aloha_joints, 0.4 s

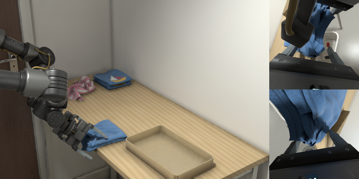R joints 76 -10 -127 82 -75 -58 92, 570 -43 4, 76 -15 -63, 64 30 71, 96. L joints 56 27 -123 105 40 -57 7, 513 80 -13, 77 -31 -56, -64 -30 -71, 95. Torso joints 791. Base. Camera 489 -1407 867, 16 90 -41, 98 -17 0
[0.973, 0.463, -2.140, 1.825, 0.706, -1.000, 0.127, 0.87, 1.322, -0.172, -2.219, 1.425, -1.308, -1.005, 1.614, 0.87, 0.791, 0.000, 0.000, 0.000]

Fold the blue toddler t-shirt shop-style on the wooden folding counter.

[0.994, 0.484, -2.116, 1.861, 0.661, -1.015, 0.144, 0.88, 1.322, -0.173, -2.223, 1.404, -1.275, -0.995, 1.578, 0.90, 0.791, 0.000, 0.000, 0.001]
